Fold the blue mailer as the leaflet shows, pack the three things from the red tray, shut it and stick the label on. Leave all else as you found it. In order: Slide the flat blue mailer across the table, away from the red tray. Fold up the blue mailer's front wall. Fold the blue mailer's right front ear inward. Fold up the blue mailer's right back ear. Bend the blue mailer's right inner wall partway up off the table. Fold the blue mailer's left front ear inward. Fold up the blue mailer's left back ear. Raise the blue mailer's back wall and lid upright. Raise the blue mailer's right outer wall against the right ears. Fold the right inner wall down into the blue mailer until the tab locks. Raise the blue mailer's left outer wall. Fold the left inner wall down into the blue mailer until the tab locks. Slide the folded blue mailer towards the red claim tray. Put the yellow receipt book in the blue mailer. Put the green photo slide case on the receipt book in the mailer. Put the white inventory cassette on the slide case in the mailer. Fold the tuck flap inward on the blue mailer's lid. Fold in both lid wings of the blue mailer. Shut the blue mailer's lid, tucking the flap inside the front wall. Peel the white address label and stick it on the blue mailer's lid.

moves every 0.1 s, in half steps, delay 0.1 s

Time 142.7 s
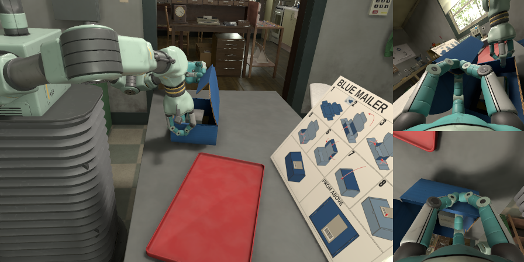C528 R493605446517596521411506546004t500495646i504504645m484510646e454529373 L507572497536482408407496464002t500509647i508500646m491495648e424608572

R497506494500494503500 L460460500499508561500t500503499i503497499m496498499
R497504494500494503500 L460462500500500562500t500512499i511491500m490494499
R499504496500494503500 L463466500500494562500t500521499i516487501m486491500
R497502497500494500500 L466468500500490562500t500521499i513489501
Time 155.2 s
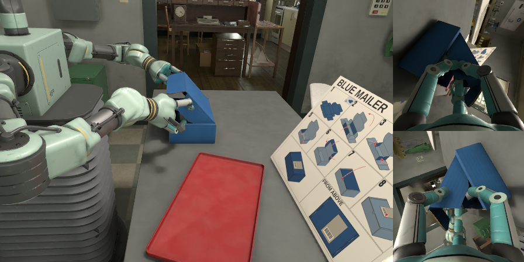C528 R492588445554537575427566520042t500471646i525515646m475514646e430563337 L489588504579537451559434546003t500507647i507498645m487494649e414580596

R480496469500478500500t500497500i503501500m497502500e474434483
R484488453496486499500t500488500i510505500m490506500e464444479
R484476436489492497500t500480500i517510500m483510500e449464469
R487462436476492493500t500482500i516509500m484509500e455474475
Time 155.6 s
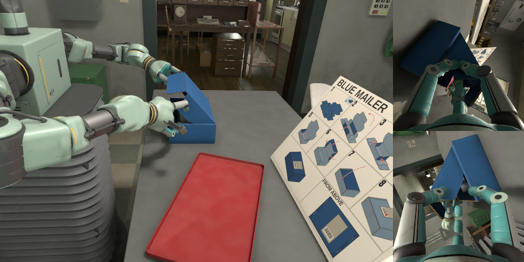C528 R488588441544538582425566510049t500467646i528516646m472516646e425554334 L489588504579537451559434546004t500507647i507498646m487494648e414581596

R493452451459486490500i510506500e480460494
R501446467448482488500t500496500
R507444476441482486500 L499500501500500500500
R510442487439486491500
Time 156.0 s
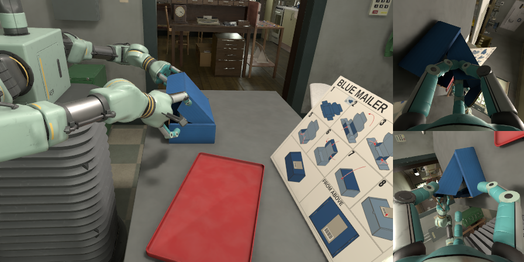C528 R487583431541550576428569493083t500450646i543525647m457525647e419548331 L489588504579537451559434546004t500507647i507498646m487494648e414581595

R510444501439492496500
R506448528442502507500
R505452555446514517500
R502454578449524526500
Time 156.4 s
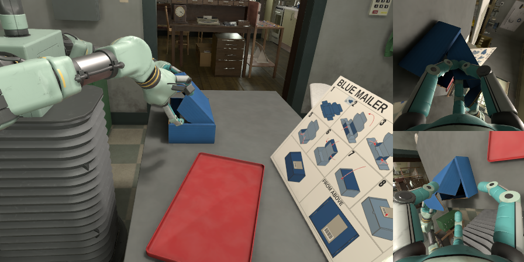C528 R489575430538571559431564466084t500450646i543525647m457525646e425535338 L489588504579537451559434546004t500507647i508498646m487494648e414581595

R502456589451530530500
R501460593452532534500
R501464593455532537500
R502474595461532540500
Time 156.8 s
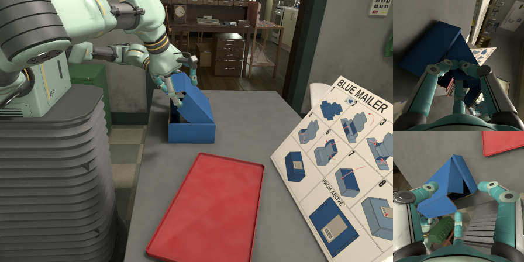C528 R490568442531590531418542462084t500450646i543525647m457525646e438514362 L489588504579537451559434546004t500507647i507498646m487494648e414582595

R501486596468532544500
R502500598475530548500
R502508598479530552500
R504510596482530555500
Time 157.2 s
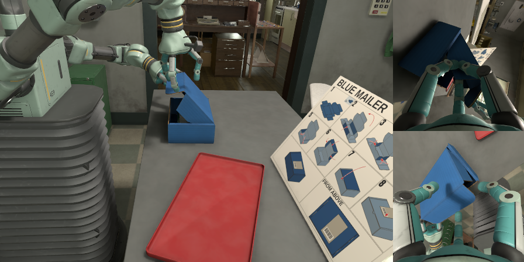C528 R490566457512599508405513472084t500450646i543525647m457525646e447504392 L489588504579537451559434546004t500507647i508498646m487494648e414582595

R502512595483532554500
R501508574488524541500
R497504545493514524500
R496498516499506510500
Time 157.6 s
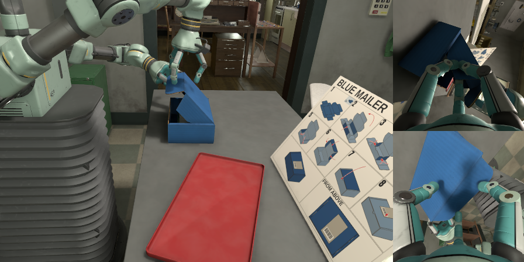C528 R490568472482598498402482489084t500450646i543525647m457525646e453510420 L489589505579537451559434546004t500507647i508498646m487494648e414581595

hold
hold
hold
R492512503500506500500t500501500m501500500 Lt500497498i498499499m507502497
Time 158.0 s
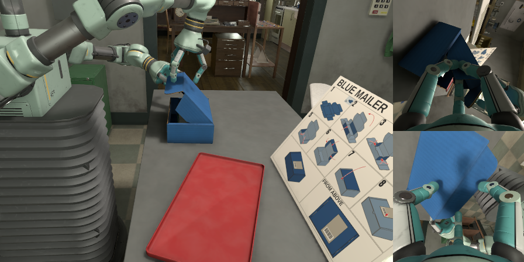C528 R489568474478597498403478491084t500450646i543525647m457525646e453511424 L489589504579537451559434546004t500507647i508498646m487494648e415581595

R486524506500510503500 L497496500500502500500t500505499i504496500m501499498
R484530504500510503500 L497496500t500515500i512491501m493494499
R489524500 L499494501500504500500t500520500i516489501m489492499
R493514499i499500500 Lt500516500i515490501m489492499
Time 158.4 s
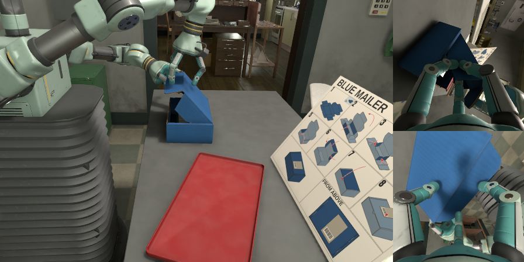C528 R488571475477597499403477495083t500450647i543525646m457525646e454513423 L489589505579537451560434546011t500513647i511495646m486493647e414581596

L499494501i509495500
Rm500499500 L497494500500504500500i504498500
Ri499499500 L496494501i501499500m499499500
L486496503500512500500e479482516
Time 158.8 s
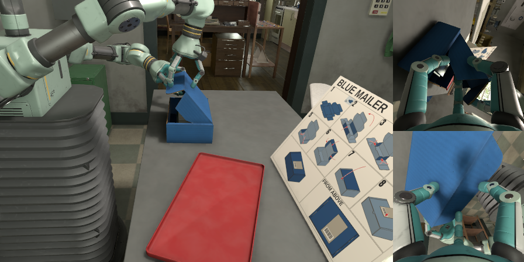C528 R488573476477597499403476496083t500451646i543525646m457525646e455513423 L489588505578537449560434545041t500528647i525486647m475486646e413581596

L475498503500522500500
L468498507501528499500
Rt500501500i498499500m501499500 L466498512500530500500
R497502497500500497500i499499500 L470498519500528500500
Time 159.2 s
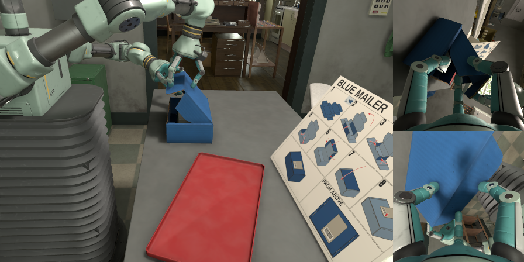C528 R488573476477597499403476496083t500451646i543525646m457525646e455513422 L486588506573537442564434539041t500529647i525486647m475485646e409577599

R494504497501500493500 L476496530500522500500
R494506497501500490500t500504500i495496500m505496500 L482490547501516504500t500496499i495503499m504503499
R493506496501500490500t500506499i493495499m508495499 L489486562504512510500t500499500i499501500m501501500
R493506496500500489500i493495499 L516486558510514524500t500497499i496502499m503502499
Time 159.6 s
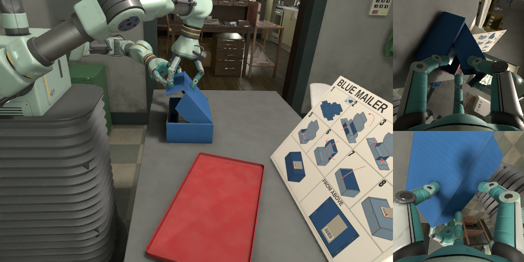C528 R487573476479598499402479496081t500452646i542525647m458524647e455512421 L482588510564538433569434530040t500528646i524486647m476486646e401572604

R494506497500500489500t500505500 L546490542516518538500t500501501i501499501m499500501
R494506497500500489500t500502500i499499500m501499500 L569492524519524547500
R494506497501500490500t500499501i502501501m498501501 L578494515519526552500
R494506497501500490500t500497501i504502501m496502501 L579494514520528554500i501500500
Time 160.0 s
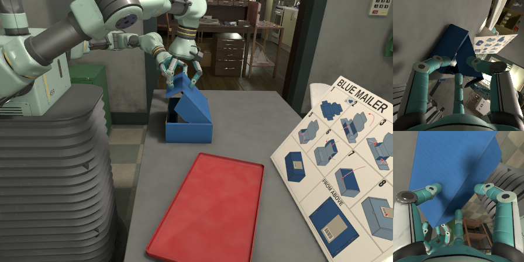C528 R487575476485599499401485496069t500456646i536521646m464522646e454511418 L487588519551552432582445519038t500527647i523487647m477487646e404565604

R494504497501500490500 L578494515522526552500
R494504497500500489500i504501500m496501500 L576494514522526549500
R494504497500500489500 L572494512520522548500
R494506497500500489500 L574500497517518539500
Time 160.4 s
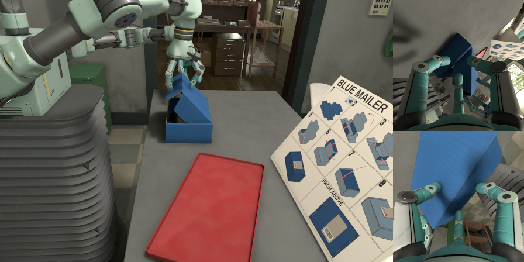C528 R487576475491600499400491496076t500454647i539523647m461524647e454510416 L500588522523571433596471501039t500527647i524487647m476487647e424558592

R494506497501500490500m500499500 L576510480513514530500
R494506497501500490500t500503499i496497500m504497500 L582522457509508517500
R493506499501500490500t500507499i492495499m508495499 L583532439
R493506499501500487500e496492496 L579538429
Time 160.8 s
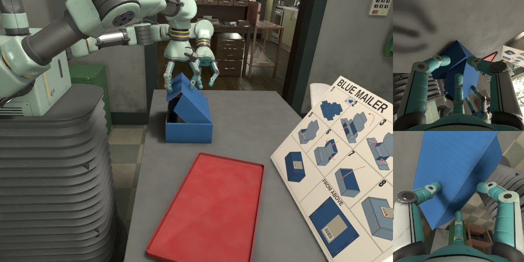C528 R486577475497600500400497496077t500454647i540523646m460524646e453509414 L512590520502578438599490490039t500527647i524487647m476487647e442552573

R493506499501500487500t500507499i492495499m507495499 L569542427
R491504497501500487500t500507499 L549546430
R491504497500500489500 L526552433
R493506496500500489500t500504500i499498500m501499500 L502554441
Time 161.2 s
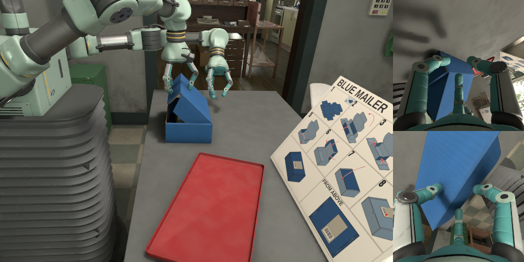C528 R486578475504600500400504496064t500457646i533520646m467520646e452507413 L524596508500579438599491489039t500527647i524487647m476487647e453554553

R493506499500500489500t500502500i501500500m499500500 L485554446
R493512499501500482500t500500501i503501501m497501501 L480540461
R493516499501500470500i502500501m498500501
R491522497501500459500t500502500
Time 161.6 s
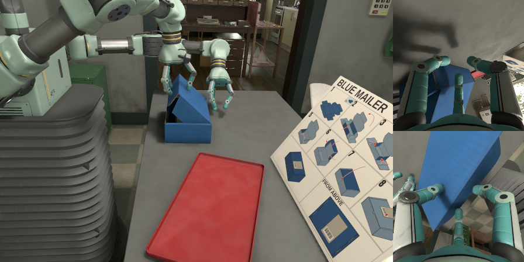C528 R485579475510599500401510496064t500458647i533520646m467520646e451506412 L524605500501579438599491490039t500527647i524487647m476487647e454559551

R491524497501500453500t500501500i500498501m500499501
R491526497502500452500t500506499i495496499m505496499
R491526497502500452500t500507498i493495498m507495498 Lm500499500
R493526499502500452500t500507498i492495498m508495498
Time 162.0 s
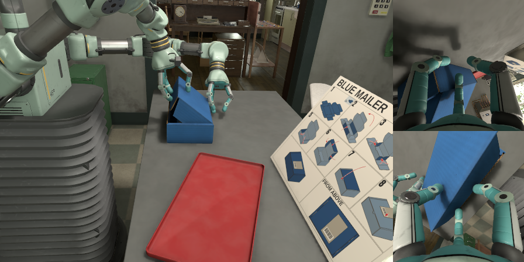C528 R485583475534594500406534496065t500458647i534520647m466521647e448502411 L524606499501579438599491490038t500527647i524487647m476488647e454560552

R493524499502500452500t500507499
R494518500504500462500i495497499m505496499 Lm501498500
R494510500t500506499i496497499
Rt500507499m504497500
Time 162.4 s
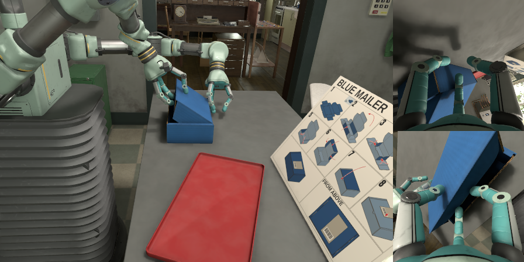C528 R485587475557582501418557497053t500462646i528517645m472517645e446499416 L524606499501579438599491490039t500527647i524487647m476487647e454560551

Rt500508498i496496499m505496499
Rt500509498i495496499m506495499
Ri494496499
Rt500506499i498498500m502497500
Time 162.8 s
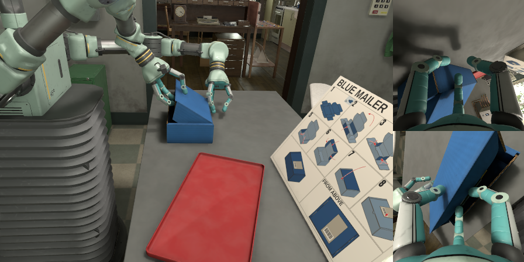C528 R485587475560580502420560497048t500464646i525515645m475516645e446499417 L524606499501579438599491490039t500527647i524487647m477486647e454560551

Rt500504500i501499501m499499501
Rt500503500i503500501m497500501
Rt500502500i504501501m496500501 L494496497m499500500
Ri505501501m496500501
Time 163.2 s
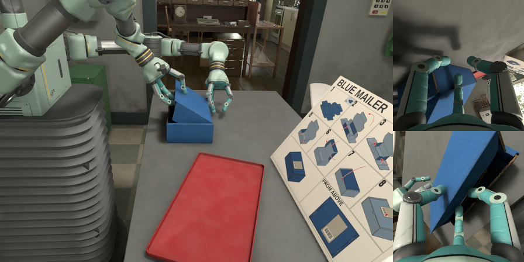C528 R485587475560580502420560497045t500464647i523515645m476516645e446499417 L524606499501579438599491490039t500527647i524487647m477486647e454560552

Rt500502500i504501501m496500501
Rt500501500i503501501
Rm496500500 L496498499
Ri502500500 Lm499499500
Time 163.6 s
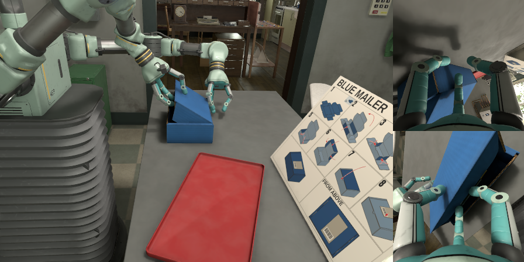C528 R484587475560580502420560497050t500463647i527516646m474517646e446499417 L523606499501579438599491490038t500527647i524487647m477487647e454560552

R497502497500500497500
R490512499500498492500
R483520497500498489500t500502500m498499501e500504523
R480528497500498494500i502500501e504508524
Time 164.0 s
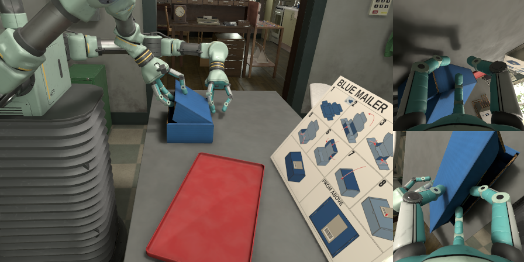C528 R484588475561579502421561497053t500463647i528517646m472518646e446499417 L523606499501579438599491490038t500527647i524487647m476487646e454560552

R480526497500500503500t500502499i504501501m497500501e509512511
R484518496499500518500m497500501e514516489 Lm500498500
R486510497497500534500t500502498i505501500m496500500
R489504497499500544500t500503499m496500500
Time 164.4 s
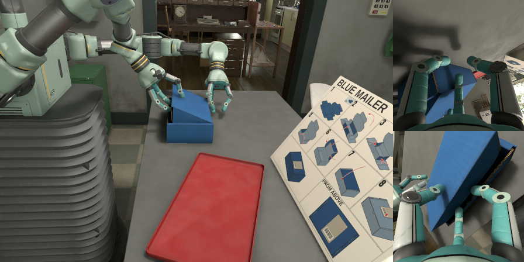C528 R481592475561579502421561496058t500461647i530519647m470519647e446500420 L523606499501579438599491490039t500527647i524487647m476487646e454560552

R490502499499500550500t500504499i503500500
R490502499499500550500t500501500m498499500
R493504499499500550500t500503500i495497499m505497499 L497486503m500501500
R493504499499500550500t500505499i491495498m509495498 L500456517
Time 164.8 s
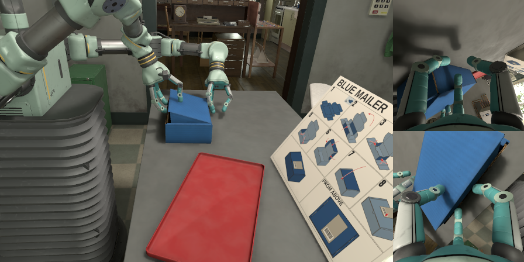C528 R479593475540592501408540496062t500462646i534519647m466519647e449503414 L523606499501579438599491490039t500527647i524487647m476485646e454560552

R494506497498500548500 L499426530504502499500t500499500i499500500m501501500
R497506497498500548500t500499500i502502500m498502500 L489416531513506498500m501501500
R499508499498500548500t500497501m495504501 L475426526523512497500t500498500m501501500
R501510499499500550500i505503501 L458446514535518496500m501501500
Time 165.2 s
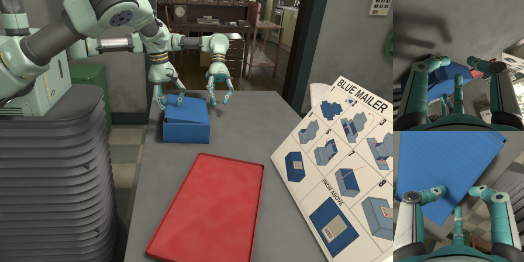C528 R478594475514599500401514496049t500465646i527515645m473515645e453509411 L524598502501580440599491489038t500527647i523487647m477486646e454554552

R501514499499500547500t500498501 L448464507544522493500t500498499i498501499
Rt500498501 L441472500549524493500i498501500m501501500
L438476500551526491500i499501500
R496508499499498507500 L438476500551526494500t500496499i496503498m505503498
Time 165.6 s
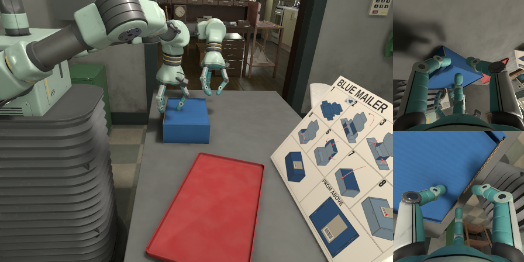C528 R478595475489599500401489496058t500463646i532518646m468519646e458517413 L517591505498591458597491476034t500525646i522487646m478487646e452544555

L438478500551526494500t500501500i499500500m501500500
L441478500551526494500t500496499i494503498m505503498
L445480502547524493500t500501501i501499501m499499501
L462486502532516496500t500496499i495503498m505503498
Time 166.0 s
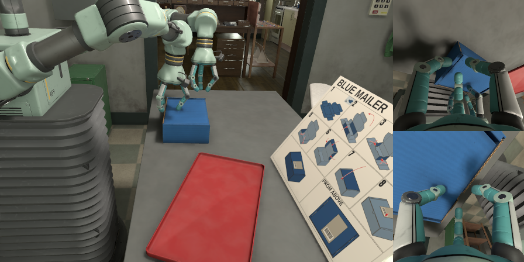C528 R478595475487599500401487496058t500463646i532518646m468519646e458517413 L507588506498599486592496460030t500523646i519489646m480489646e449534554

Lt500501501i501499501m498499501
Li501499501m499499501
Rt500497501
hold
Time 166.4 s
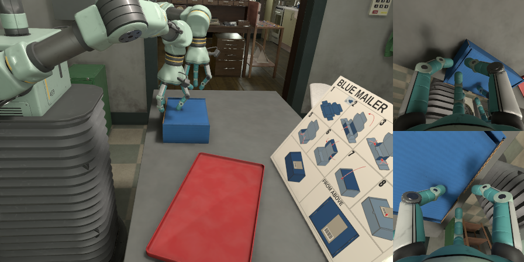C528 R478595475487599500401487495058t500463646i532518646m468519646e458517413 L502587507500600500589500454027t500522646i518489646m481489646e448528552

Li501500500
Rt500496502
hold
L499498499
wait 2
R494486497
R496462490499498501500t500503501i497498501m503498501 L499498499
R501450448496492493500t500511500i491495500m509494500
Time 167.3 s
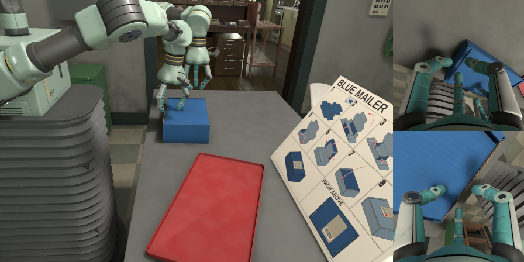C528 R478595475487599500401487495058t500463647i532518646m468519646e458517413 L503587507500600500589500454029t500523647i520489646m480488646e448528552

R508448398493484482500t500509497i492496498m507495498
R507458356491476475500t500517494i481489493m519489493
R510464339488472472500t500504499i497498500m503498500e450448380
R510466336488472472500t500507499i494496498m507496498e443454379
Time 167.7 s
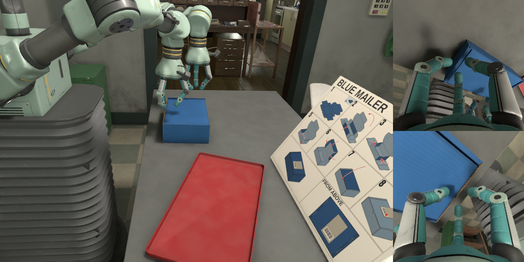C528 R479588463494600496401493489036t500474645i522513644m478513644e453510403 L503587507500600500589500454029t500523647i520489646m480488646e448528552

R512468337488472472500t500496503i505503504m495503504e435460377
R510470339488472472500t500502500i496498499m504498499 L492498500500502500500
R509474337488472472500t500496501i504502502m496502502e431496365 L486498500500504500500
R506484337487472470500t500498501m497502501e434524356
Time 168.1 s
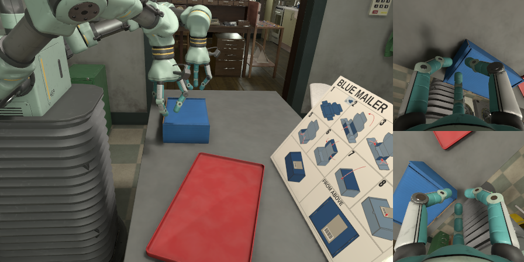C528 R482583436511599490404508473030t500477646i519511645m481511645e443503383 L503587507500600500589500454029t500523647i520489646m480488646e448528552

R504494336487472470500e435554346 L490498499
R504502336488472469500e430578344
R506506334488472469500e421602344
R504508336488472469500e411620351
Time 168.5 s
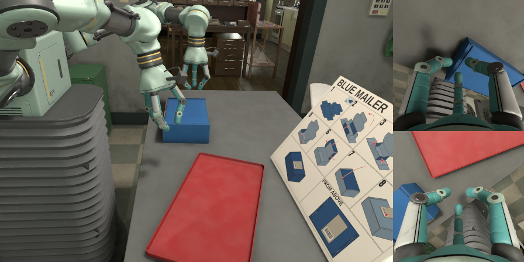C528 R484581409529595487412521458035t500475647i522512646m478513646e431509358 L501587506500600500588500452029t500523647i520489646m480488646e448528553

R504508336487472470500e400634362
R504508336487472470500e386634379
R504508336487472470500e378644396
R503508335487472470500
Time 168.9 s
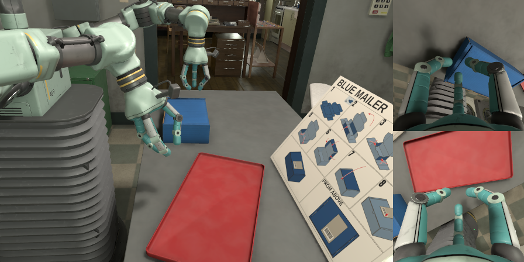C528 R485583383546588488425532443035t500475647i522512646m478513646e415529334 L501587506500600500588500452029t500523647i520489646m480488646e448528553

R504508333487472470500
R504510333487472470500
R504510333487474470500
R509514334488474469500
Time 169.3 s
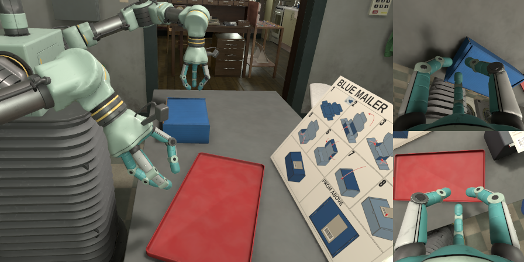C528 R487584356561579492441539430035t500475647i522512646m478513646e394553322 L501587506500600500588500452029t500523647i520489646m480488646e448528553

R513518336488472469500e421590498
R520524337488472469500e443572503
R524526339487472470500e468550504
R529528340487474470500e490530504
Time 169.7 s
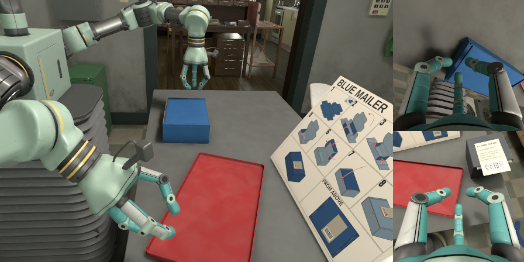C528 R489587329574567498459543420035t500475647i522512646m478513646e379569321 L501587506500600500588500452029t500523647i520489646m480488646e448528553

R529528348487474470500e513508501
R520518388
R509506436494492486500
R501496479496498493500
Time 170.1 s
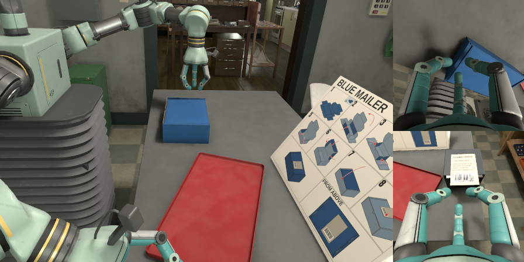C528 R494592305583555507478543412035t500475647i522512646m478513646e379572321 L501587506500600500588500452029t500523647i520489646m480488646e448528553

hold
hold
hold
hold
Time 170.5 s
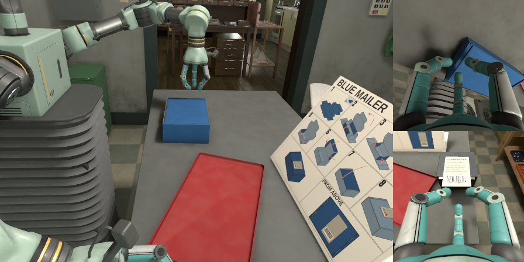C528 R495592302585553506480542412035t500475647i522512646m478513646e379572321 L501587506500600500588500452029t500523647i520489646m480488646e448528553

hold
R496496504 L499498504
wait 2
R496496504
hold
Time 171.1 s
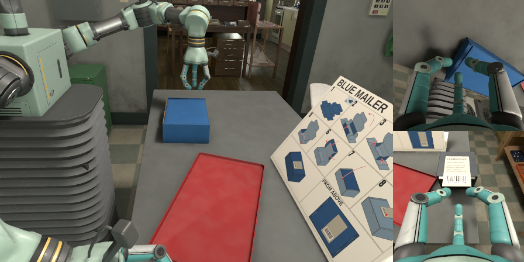C528 R495592302585553506480542412035t500475647i522512646m478513646e379572321 L501587507500600500588500452029t500523647i520489646m480488646e448528553

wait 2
R518508507501500493500
R538520512501500484500t500501500e520474497
R552528515501502482500t500504499i496498499m505497499e532462496
R552526512501502484500t500502500i498499500m502499500e537452497
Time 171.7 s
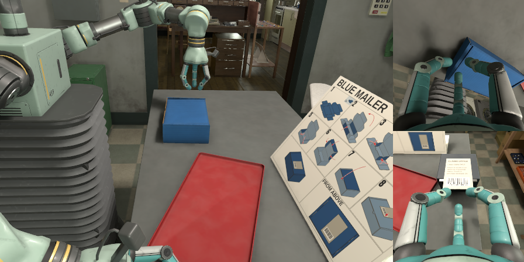C528 R499594303587549507482544412035t500475647i522512646m478513646e380572321 L501587507500600500588500452029t500523647i520489646m480488646e448528553

R550516510t500503499i497498499m503498499e547450501
R542508505500502494500t500502501i499500501m501499501e550450501 L496496501
R528500503t500504501i497499501m503498501
R511498503t500504501i497499501
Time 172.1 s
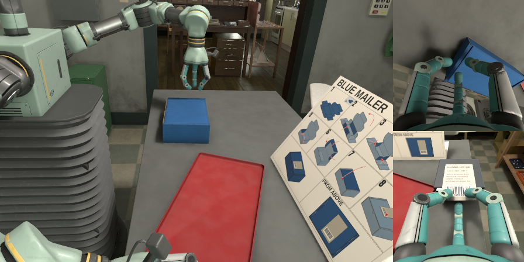C528 R507598304589544506484545412028t500479647i519511646m481511646e386564321 L501587507500600500588500452029t500523647i520489646m480488646e448528553

Rt500506500i496498500m504498500
Rt500506500i495497500m505497500
Rt500507500m505497500
Rt500507499i495497500m505497500
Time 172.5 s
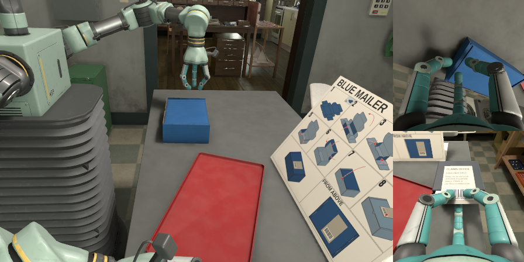C528 R508597304590544506484545412019t500483648i516509647m485508647e388562321 L501587507500600500588500452029t500523647i520489646m480488646e448528553

Rt500509498i494497499m505497499
Rt500509498i494497499m505497499
Rt500509498i494497499m505497499
Rt500509498i494498499m504498500
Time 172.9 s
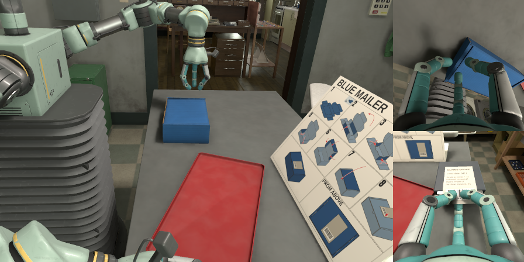C528 R509597305590543506484545412009t500488649i511505647m490506647e388562321 L501587507500600500588500452029t500523647i520489646m480488646e448528553

Ri494498500m505497500
Ri494498499m501498499
Ri497500499m504497498
Rt500510495i492497495m509494494
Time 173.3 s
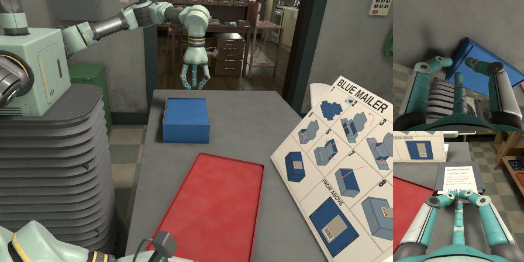C528 R509597305590543506484545412005t500490649i509503648m491506648e388562321 L501587507500600500588500452029t500523647i520489646m480488646e448528553

Rt500514493i487495492m514490491
Rt500516492i486494491m517489489
Rt500515492i487496493m516488489
R492500500t500515492m516488489
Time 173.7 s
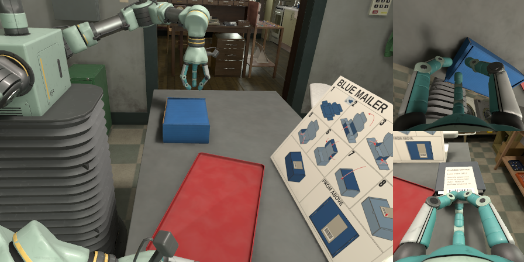C528 R509597305590543506484545412001t500491648i506501646m492506648e388562321 L501587507500600500588500452029t500523647i520489646m480488646e448528553

R487482502500500500500
R479454502e483506497 Le504502493
R470418504500500506500i487495492m515490490e477504497
R459388510499500513500e480498497
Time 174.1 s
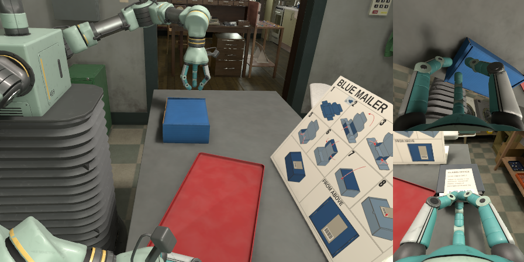C528 R508594305590543506484546412000t500493648i506502646m495505647e387563321 L501587506499600500588501452029t500523647i520489646m480488646e448528553

R458386543499500516500t500510495i491496495m509493494e486494497
R465410581497500517500e487494499
R471444623499502513500t500511494i490496494m510492493e490498499
R476470650497502509500t500510495i491496495m509492494e494502500
